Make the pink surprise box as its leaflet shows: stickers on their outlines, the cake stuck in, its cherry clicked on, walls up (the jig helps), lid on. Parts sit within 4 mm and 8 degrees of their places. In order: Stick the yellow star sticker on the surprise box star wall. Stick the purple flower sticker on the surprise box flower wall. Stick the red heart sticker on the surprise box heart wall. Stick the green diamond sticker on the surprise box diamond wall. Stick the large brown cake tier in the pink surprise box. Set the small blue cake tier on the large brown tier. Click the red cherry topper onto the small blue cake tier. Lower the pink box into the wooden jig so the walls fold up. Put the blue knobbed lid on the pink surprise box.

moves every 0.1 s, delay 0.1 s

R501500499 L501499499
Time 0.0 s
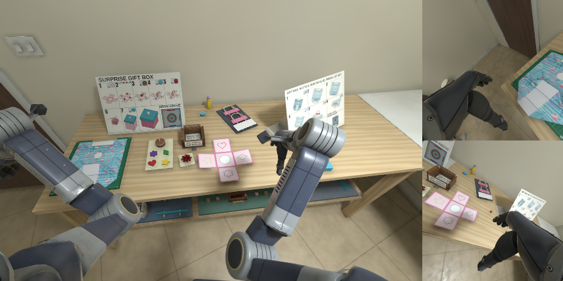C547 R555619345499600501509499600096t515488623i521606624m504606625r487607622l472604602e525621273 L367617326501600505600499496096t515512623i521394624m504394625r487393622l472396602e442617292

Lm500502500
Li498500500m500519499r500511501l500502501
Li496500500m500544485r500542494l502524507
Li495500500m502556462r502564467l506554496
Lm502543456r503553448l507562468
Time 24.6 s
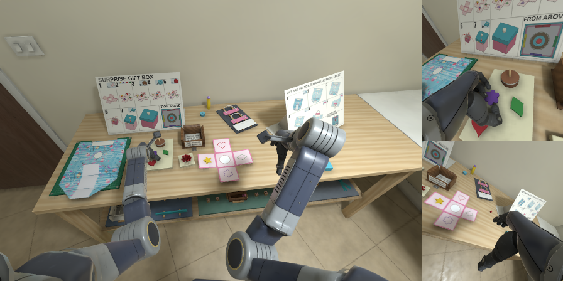C547 R555619345499600501509499600096t515488623i521606624m504606625r487607622l472604602e525621273 L430676392529590533575500434025t516481606i516426608m506457574r490460566l479461559e456626281

Lt500497499i500503499m500500499l500500499
Lt500495498i501506497m500500497r500500497l500500497
Lt500493497i502509496
Lt500496499i501505499m500500497r500500497
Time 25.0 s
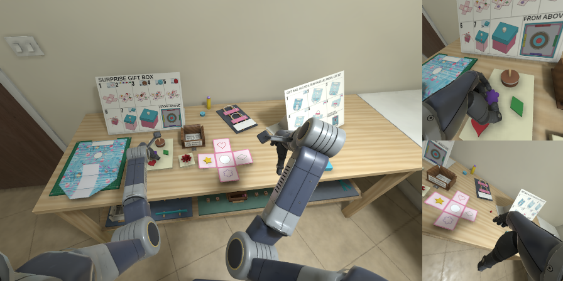C547 R555619345499600501509499600096t515488623i521606624m504606625r487607622l472604602e525621273 L430677392529590533575500434018t517476606i517430607m506457572r490460564l479461558e456626281

Lt500495499i501505499m500500497r500500497l501499498
Lt499496499i500504499m500500497l501499498
Lt499499499i500501499m500500497r500500497l501499498
Lm500500497r500500497l500500498
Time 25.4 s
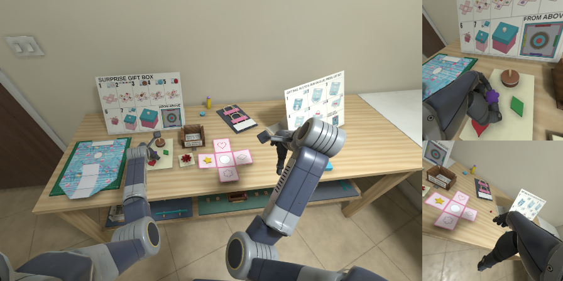C547 R555619345499600501509499600096t515488623i521606624m504606625r487607622l472604602e525621273 L430677392529590533575500434018t518476606i517430607m506457568r490460561l479460555e456626281

L500500499501500501500t500496499i501504499m500500497l500500498
L500498499503500504500m500500497r500499497l500500498
L501497498505500506500t500495500i501505500l500499498
L502495498506500507500t499494499i500506499m500499498
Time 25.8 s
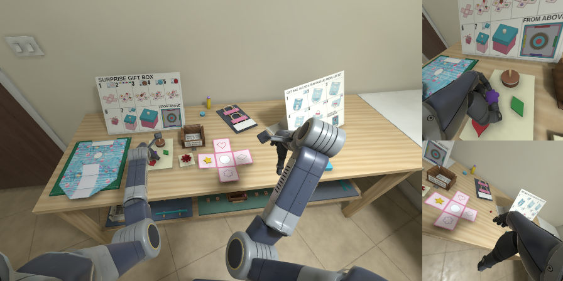C547 R555619345499600501509499600096t515488623i521606624m504606625r487607622l472604602e525621273 L430676391525590535575505434018t518476606i517430607m506457565r490459558l479460552e457626280

L503492498506500506500t499496499i500504499r499499499
L510485497504501503500l500499499
L519480494501502500500m500499499r499498499
L533480491499502499500
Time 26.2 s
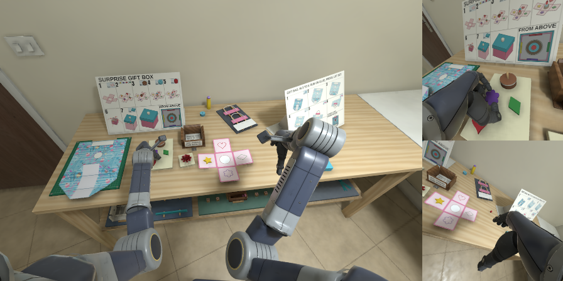C547 R555619345499600501509499600096t515488623i521606624m504606625r487607622l472604602e525621273 L433672391520589541573514434018t517476607i517430608m506456563r490458556l478458551e458628275

L544484487498503499500t501495498i501505498
L550488485498503498500t501494498i501506498
L552492485498503498500t501493498i501507498
L552495485498503499500t501492497i501508497
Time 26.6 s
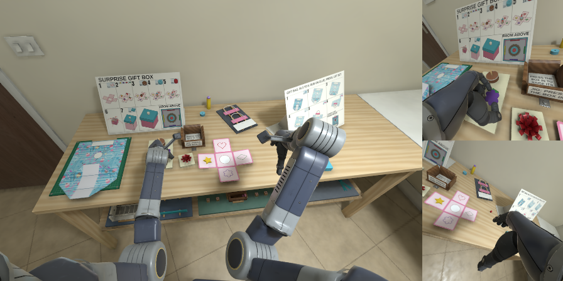C547 R555619345499600501509499600096t515488623i521606624m504606625r487607622l472604602e525621273 L452666386523590538571511431018t517476606i517430607m506455563r489457556l478458551e462631270

L551497485498503499500t501493498i501507498
L551499485498503498500t500492497
L552500484498503498500t500495498i501504498
L551502484498503498500
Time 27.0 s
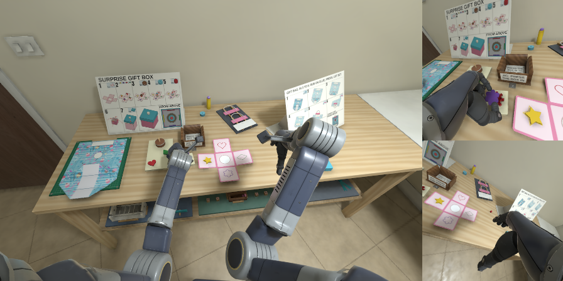C547 R555619345499600501509499600096t515488623i521606624m504606625r487607622l472604602e525621273 L475665380527590534568507427018t517476606i517431608m506455563r489457556l478458551e466631265

L551505484498503498500i500504499
L551507484498503499500t500496499
L550508483499504499500
L549510483499504498500
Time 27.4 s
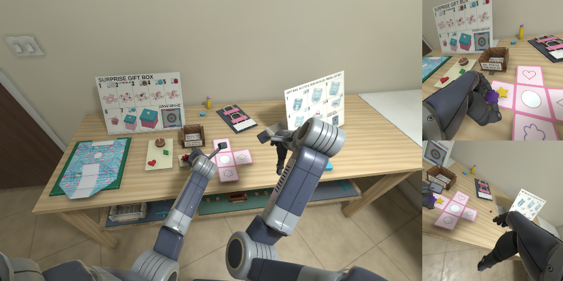C547 R555619345499600501509499600096t515488623i521606624m504606625r487607622l472604602e525621273 L497667373530590531565504424018t517476606i517430608m506455563r489457556l478458551e469631264

L548512483498503498500
L543511485498503498500
L535510487
L520506492499502499500
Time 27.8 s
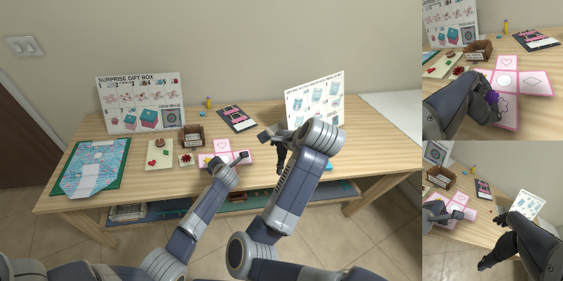C547 R555619345499600501509499600096t515488623i521606624m504606625r487607622l472604602e524621273 L517673367534590527562501421018t517476606i517430608m506455563r489457556l478458551e474629264

hold
hold
hold
hold
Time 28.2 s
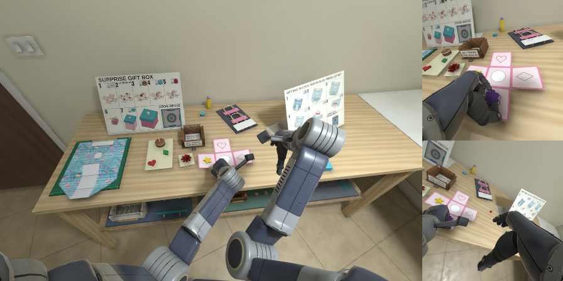C547 R555619345499600501509499600096t515488623i521606624m504606625r487607622l472604602e525621273 L520674366534590526561500421018t517476606i517430608m506455563r489457556l478458551e476629264

L500505499500499500500
L500510500500498500500
L500510500
L499508500
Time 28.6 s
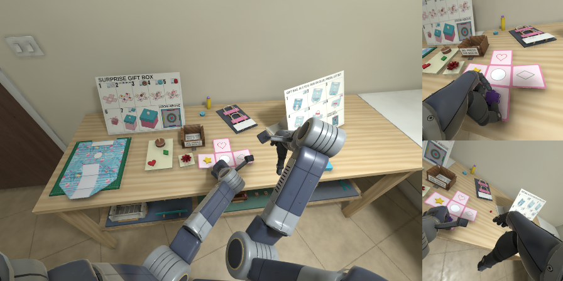C547 R555619345499600501509499600096t515488623i521606624m504606625r487607622l472604602e525621273 L520677366534590527562500422018t517476606i517430608m506455563r489457556l478458551e476629265

L500506499
L500504499
hold
Lt500497499i500503499
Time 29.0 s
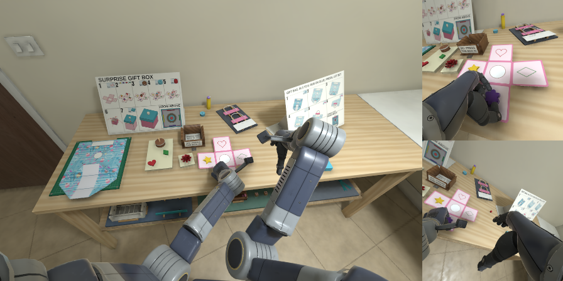C547 R555619345499600501509499600096t515488623i521606624m504606625r487607622l472604602e525621273 L520679366534590527562500422018t517476606i517430608m506455563r489457556l478458551e476628265

Lt500499500i500501500
Lt500501500i500499500
Lt500502500i500498500
Lt500504500i500496500
Lt499504500i499496500
hold
Lt499502500i499497500
L499500499500499500500
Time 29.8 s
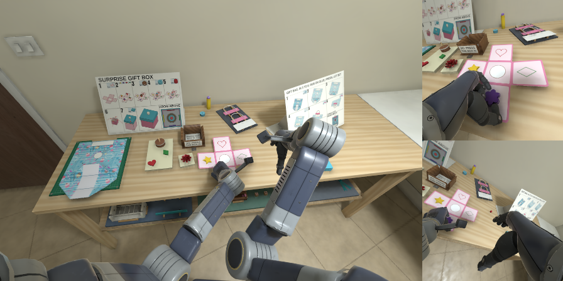C547 R555619345499600501509499600096t515488623i521606624m504606625r487607622l472604602e525621273 L520679366534590527562500422025t516481606i516426607m506455563r489457556l478458551e476628265

hold
hold
L499492500i500499501
L497486503
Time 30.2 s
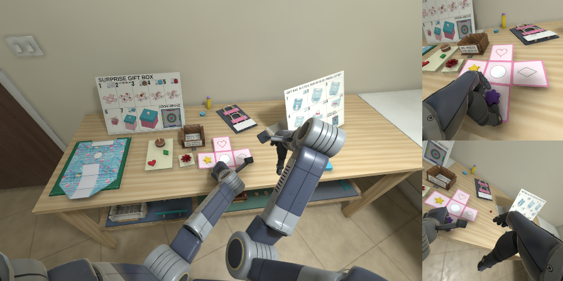C547 R555619345499600501509499600096t515488623i521606624m504606625r487607622l472604602e525621273 L520679366534590527563500422026t516481606i516425607m506455563r489457556l478458551e476628265

L493488509m500501504r500501502l500501501
L488495514i500501500m500501506r500500504l500500503
L490503512t500499500m500502507r500501503l500501504
L494508507m500501507r500502506l501502506
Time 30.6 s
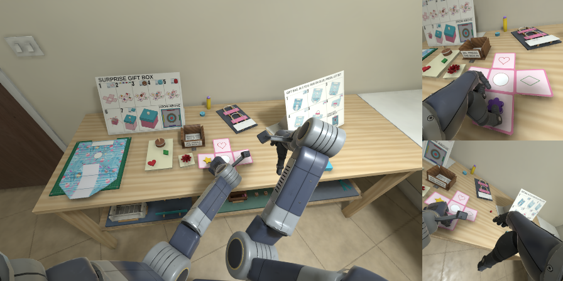C547 R555619345499600501509499600096t515488623i521606624m504606625r487607622l472604602e525621273 L517676370534590527563500422026t516481606i516425608m506456567r490458558l478458553e476628267

L497508502m500500505r500501504
L499506500l500500503
L500505498t501500500r500500502l500500502
L500503499m500500501
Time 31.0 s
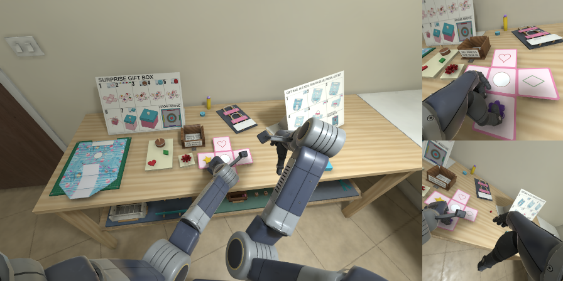C547 R555619345499600501509499600096t515488623i521606624m504606625r487607622l472604602e525621273 L516678372534590527563500422025t517480606i516425608m506456573r490459563l478460558e476627269

L500494499t500501501
L500486499r500500501
L500486499
Lt499500500r500500501
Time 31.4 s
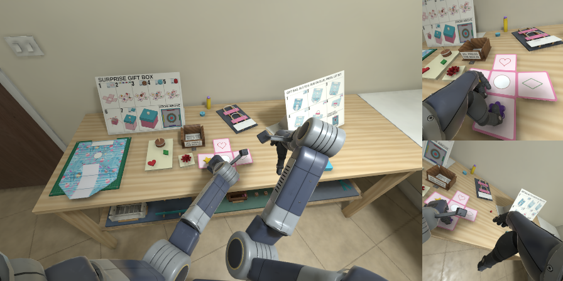C547 R555619345499600501509500600096t515488623i521606624m504606625r487607622l472604602e525621273 L516674372534590527563500422025t517481607i516425608m506456574r490459565l478460559e476627268

hold
Ll501501501
R502499501501501501500 L498497498501500500500m500500501r500500501e502500497
R514494510503505505500 L489484492503499498500
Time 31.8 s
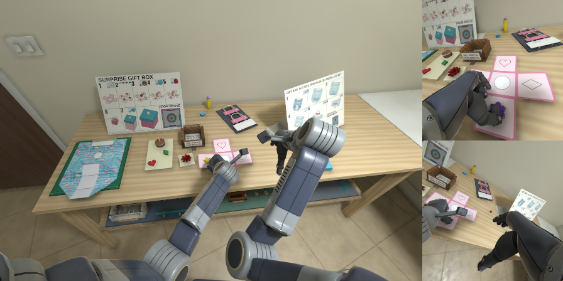C547 R555619345499600501509499600096t515488623i521606624m504606625r487607622l472604602e525621273 L516674372534590527563500422025t516481607i516425608m506456574r490459565l478461559e476627268

R527489519505509510500 L478471484505497495500t500501500i500500499
R533486523507510512500 L468470477505497493500
R533485524508511513500 L460476473505497493500
R533485524507511513500 L456483470505496494500
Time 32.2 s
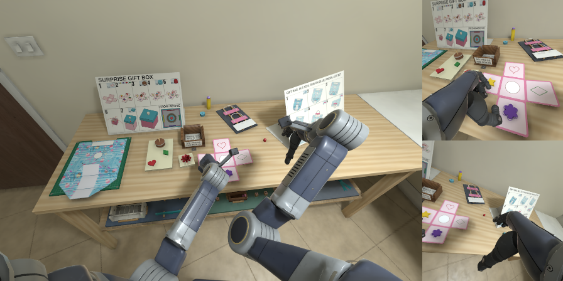C547 R566614354485598509522494597096t515488623i521606624m504606625r487607622l472604602e526616282 L505663364539585534566500425026t516482607i516425607m506456574r490459566l479461560e469632258

R534485524507511512500 L455488470506496494500
R534485524508511512500 L458494471506497494500
R534485524508511512500e514477524 L464498475505497494500
R533485524507511512500 L479499485503498496500
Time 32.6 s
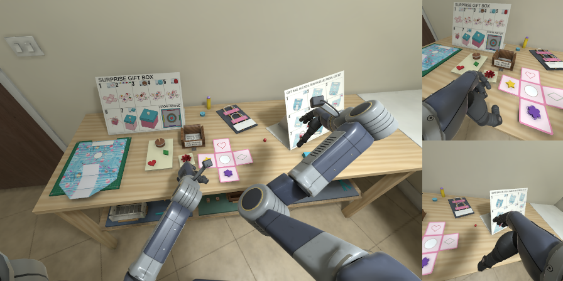C547 R580608366469592523539491592096t515488623i521606624m504606625r487607622l472604602e532607295 L488659352544578544570501428026t516482607i516425607m506456574r490459566l479461560e453636242

R533486524507511512500 L492500495
R534488524507512512500 L499500499
R533488524508512512500
R531489523508511512500
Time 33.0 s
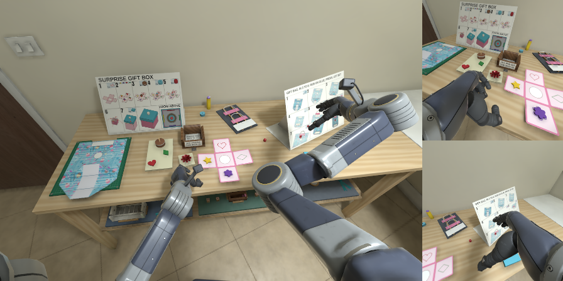C547 R594602377457582538555491583096t515488623i521606624m504606625r487607622l472604602e540597304 L484658350545577546571500429026t516482607i516425607m506456574r490459566l479461560e447636237

R530489522507511512500
R529491521507512513500
R529493521508512512500
R527495521507511512500e516485507
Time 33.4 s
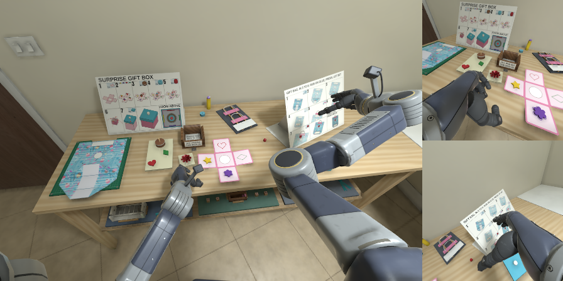C547 R607597388450568553570495572096t515488623i521606624m504606625r487607622l472604602e549590309 L484658350545577545570500429026t516482607i516425607m506456574r490459566l479461560e447636237

R524496519506510511500
R514497511504507507500
R504499502502503502500
hold
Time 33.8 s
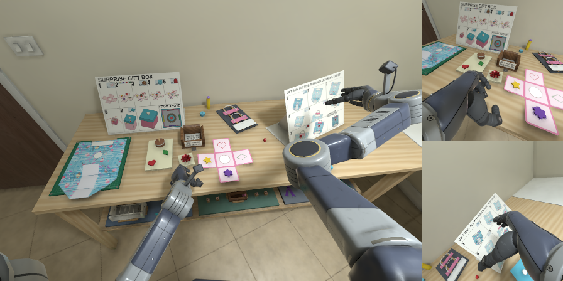C547 R615595396448557564578501563096t515488623i521606624m504606625r487607622l472604602e555584311 L484658350545577545570500429026t516482607i516425607m506456574r490459566l479461560e447636237

hold
hold
hold
R499499499
R498499498 L499501499
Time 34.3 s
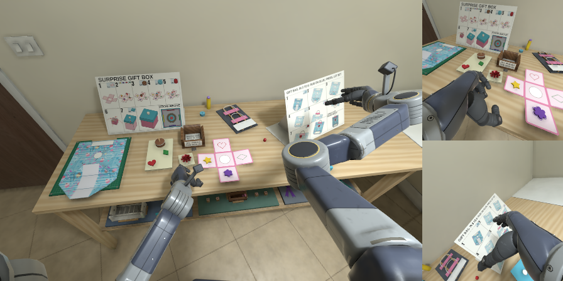C547 R615595396449557564578500563096t515488623i521606624m504606625r487607622l472604602e554585311 L484658350545577545570500429026t516482607i516425607m506456574r490459566l479461560e447636237

hold
hold
hold
hold
B504496501
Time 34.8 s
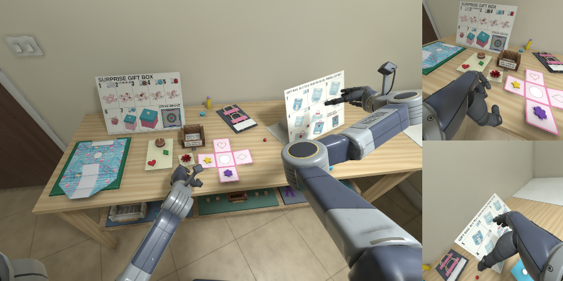C547 R615595395449557564578500563096t515488623i521606624m504606625r487607622l472604602e554585311 L484659350545577545570500429026t516482607i516425607m506456574r490459566l479461560e447636237

B512490501
B521483502
B529477503
B536471505
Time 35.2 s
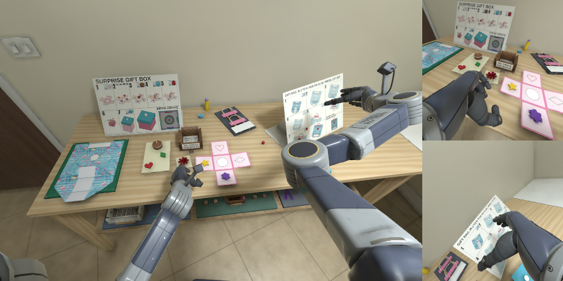C547 R615595396449557564578500563096t515488623i521606624m504606625r487607622l472604602e554585311 L484658351546576546570500429026t516482607i516425607m506456574r490459566l479461560e447636237

B541467505
R501499499 B546463505
B549460506
B551458506
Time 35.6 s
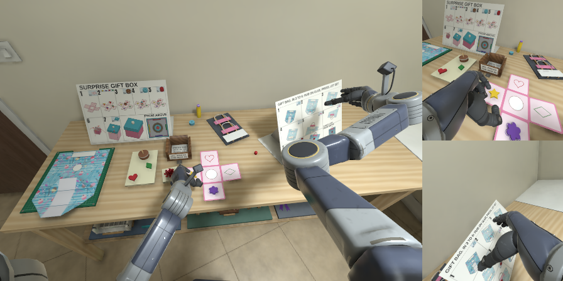C547 R615595396449557564578500563096t515488623i521606624m504606625r487607622l472604602e552585308 L484658350545577546571500429026t516482607i516425607m506456574r490459566l479461560e445636235

B552458506
B551459506
B548461506
B544464505
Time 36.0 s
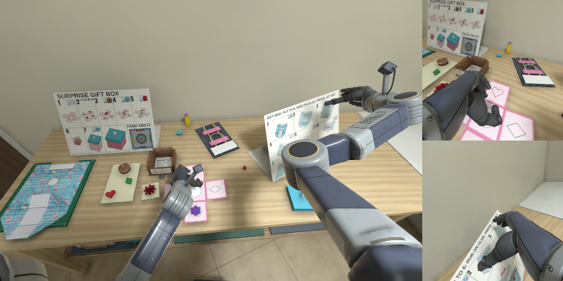C547 R615595395449557564578500563096t515488623i521606624m504606625r487607622l472604602e552585308 L484659349545577545571500429026t516482607i516425607m506456574r490459566l479461560e444636234

B539469505
B532474504
B525479503
B517486502
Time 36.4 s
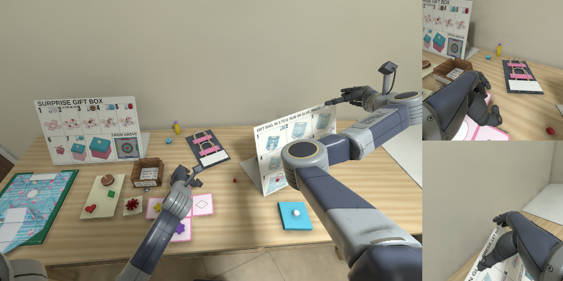C547 R615595395449557564578500563096t515488623i521606624m504606625r487607622l472604602e552585309 L483659349545577545570500429026t516482607i516425607m506456574r490459566l479461560e445636234

B509493501
hold
hold
L499499499
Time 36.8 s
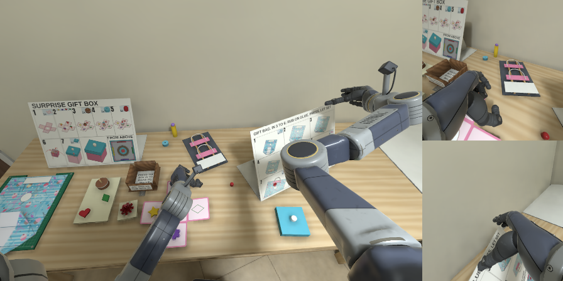C547 R615595395449557564578500563096t515488623i521606624m504606625r487607622l472604602e553585310 L483658349545577545570500429026t516482607i516425607m506456574r490459566l479461560e446636236

hold
hold
hold
hold
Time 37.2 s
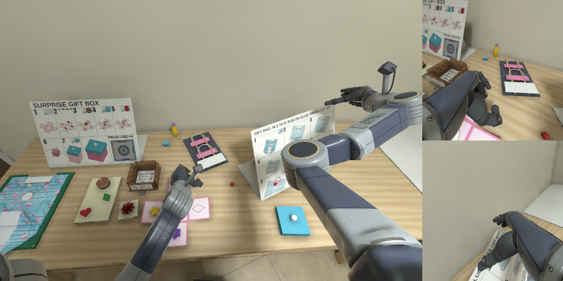C547 R615595395449557564578500563096t515488623i521606624m504606625r487607622l472604602e554585311 L484658350545577545570500429026t516482607i516425607m506456574r490459566l479461560e447636237

hold
L479500492498497501500
L458502486495495503500
L450503484494494504500
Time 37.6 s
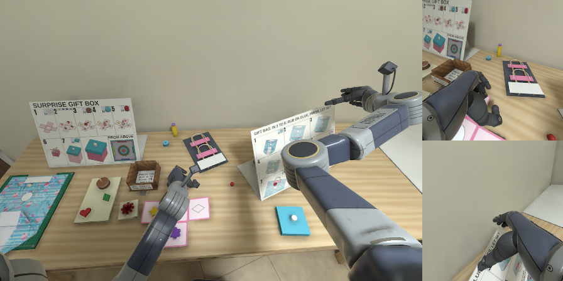C547 R615595395449557564578500563096t515488623i521606624m504606625r487607622l472604602e554585311 L478659348543578545573500431026t516482607i516425607m506456574r490459566l479461560e446636235

L451502484495494503500
L451502484495494503500
L451502484494494504500
L451502484494494504500
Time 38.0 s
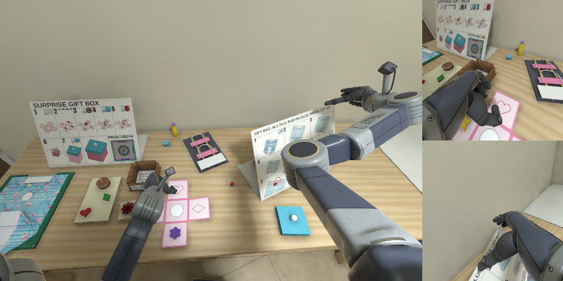C547 R615595395449557564578500563096t515488623i521606624m504606625r487607622l472604602e554585311 L456660340535584541578498438026t516482607i516425607m506456574r490459566l479461560e441634228

L451502484495494503500
L451503484495494503500e497497491
L451502484495494504500e498498494
L451503484495494504500e502499496
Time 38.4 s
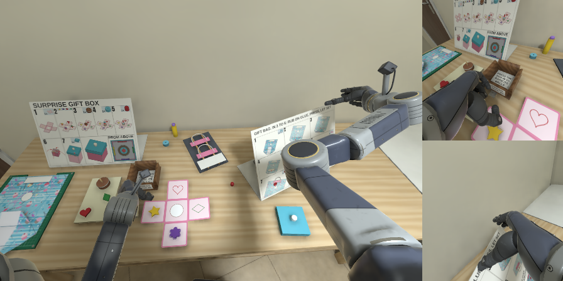C547 R615595395449557564578500563096t515488623i521606624m504606625r487607622l472604602e554585311 L435661333527589537584497445026t516482607i516425607m506456574r490459566l479461560e440633222

L451503484494493504500e506500499
L452504484494493504500e507501503
R500500499 L452505485495494504500
L451506485495494504500
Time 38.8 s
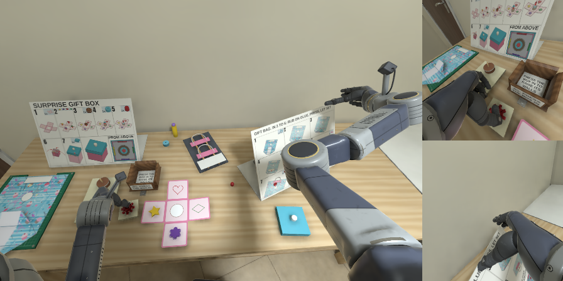C547 R615595396449557564578500563096t515488623i521606624m504606625r487607622l472604602e554585311 L414663326519593531589497454026t516482607i516425607m506456574r490459566l479461560e441632221

L451506485494493504500
L452507484494493504500
L453508485494493504500
L458508486495494504500
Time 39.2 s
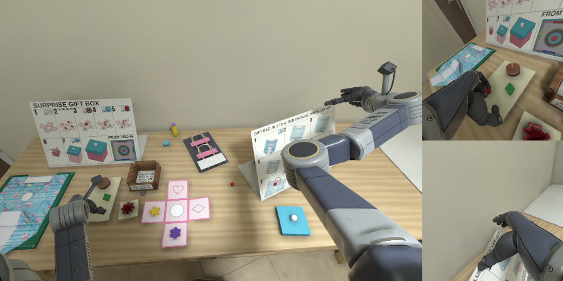C547 R615595396449557564578500563096t515488623i521606624m504606625r487607622l472604602e554585311 L392667319511596525593498463026t516482607i516425607m506456574r490459566l479461560e447635227

L466507489495495503500
L480504493497497502500
hold
hold
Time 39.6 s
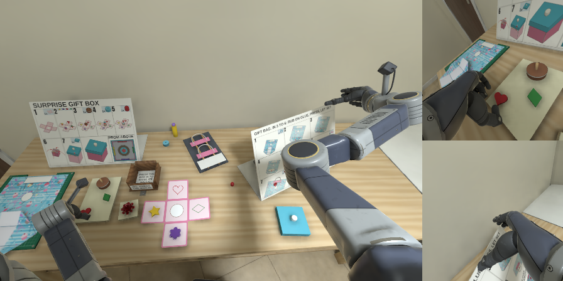C547 R615595395449557564578500563096t515488623i521606624m504606625r487607622l472604602e554585311 L380669315508598520595499468026t516482607i516425607m506456574r490459566l479461560e456636241

hold
hold
L500500500
L501505502
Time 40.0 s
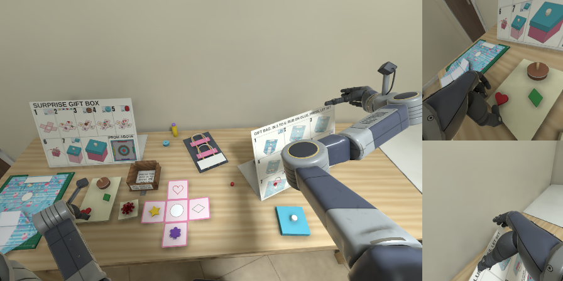C547 R615595395449557564578500563096t515488623i521606624m504606625r487607622l472604602e554585311 L380669315507598520595500468026t516482607i516425607m506456574r490459566l479461560e455636241

L503513507500499501500
L503517508
L502516505
L501511501501499500500
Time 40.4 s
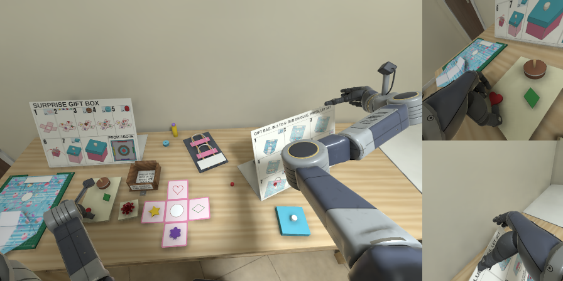C547 R615595395449557564578500563096t515488623i521606624m504606625r487607622l472604602e554585311 L381675318506598519595500469026t516482607i516425607m506456574r490459566l479461560e455636241

hold
L500501498500500500500
hold
L499501499t501492500i501508501
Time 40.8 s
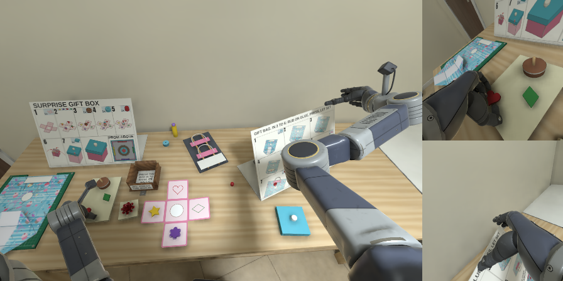C547 R615595396449557564578500563096t515488623i521606624m504606625r487607622l472604602e554585311 L381677318506598520595501470026t517481606i516425607m506456574r490459566l479461560e455636240

Lt500493500i500502500
Lt500496499i500503499m500500499r500500499l500499499
Lt500494499i501504498m500500497r500500497l501500497
Lt500493498i501507497l501500497
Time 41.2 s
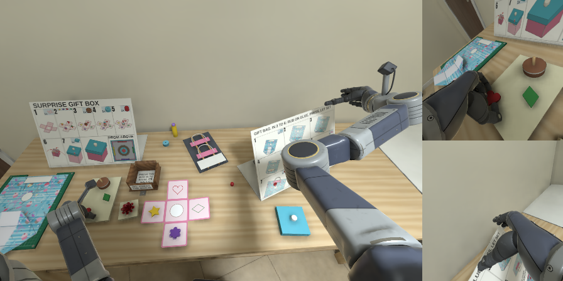C547 R615595396449557564578500563096t515488623i521606624m504606625r487607622l472604602e554585311 L381677318506598520595500470020t517477606i517429607m506456574r490459566l479461559e455636241

Li501506498m500500497r500500497l501500497
Lt500493498i501507498m500500497r500500497l501500497
Lm500500497
Lm500500497r500500497l500500498
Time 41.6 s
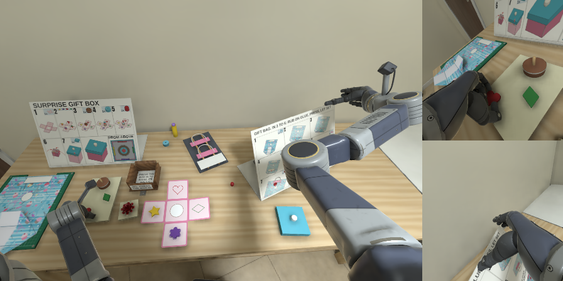C547 R615595395449557564578500563096t515488623i521606624m504606625r487607622l472604602e554585311 L381677318506598520595500470017t517475606i517431607m506456570r490460562l479461556e455636241

Lt500492498m500500497r500499497l500500498
Lm500500497l500500498
Lm500500497r500499497l500499498
hold
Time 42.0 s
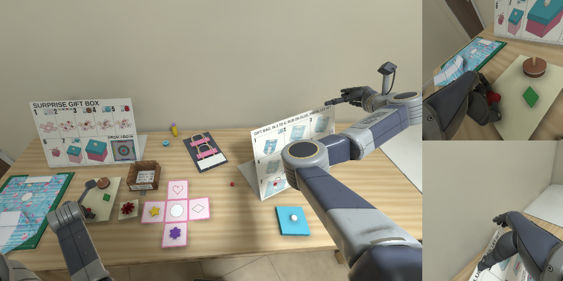C547 R615595395449557564578500563096t515488623i521606624m504606625r487607622l472604602e554585311 L381677318506598520595500470017t517475606i517431607m506456566r490459559l479461553e455636241

L500500499501500502500m500500497r500499498l500499499
L500499499502500506500
L501497499503500509500e478497468
L501495498503500509500i501508498m500499499r500499499l500499499
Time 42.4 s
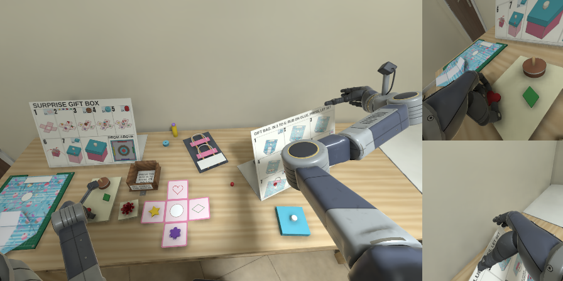C547 R615595395449557564578500563096t515488623i521606624m504606625r487607622l472604602e554585311 L381676318500598521595507470017t517475606i517431607m506456563r490458557l478460552e452636236

L505490500503501506500t500493498i501507498
L513483502501502502500t501496499i501505499l500499499
L526479503500504499500i501504499m500500501l500499500
L539480504499506498500r499500501
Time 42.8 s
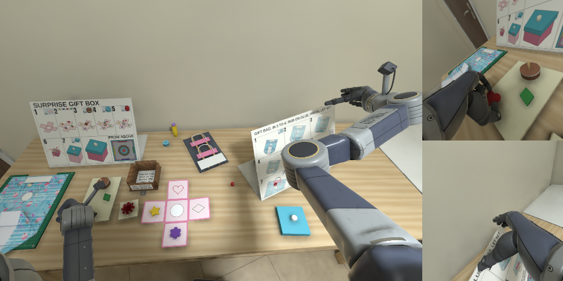C547 R615595396449557564578500563096t515488623i521606624m504606625r487607622l472604602e555585311 L385671319494597524594514468017t517475606i517431608m506455562r490457556l478459551e446634226

L548484505499506497500t500496499l501500501
L552487505499506497500t500495498i501505498e488497494
L552491505498507498500t500494498i501506498e489498498
L553494506498507498500t500493498r500499499e494500504
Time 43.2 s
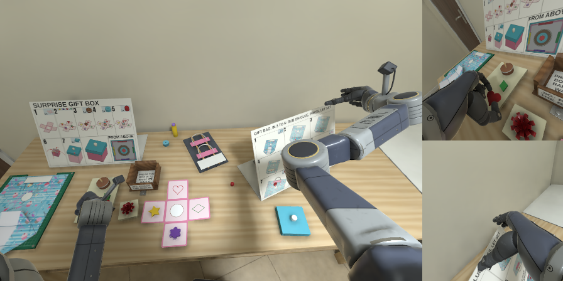C547 R615595396449557564578500563096t515488623i521606624m504606625r487607622l472604602e554585311 L405664321499597523591511460017t517475606i518431608m506455563r489457557l478458552e441632221

L553496507499506497500i501507497l500500499e498502509
L552498509499505497500t500492498i501508497m500499499e502504513
L552501511499505498500
L551503513499506498500t500493497i500507497
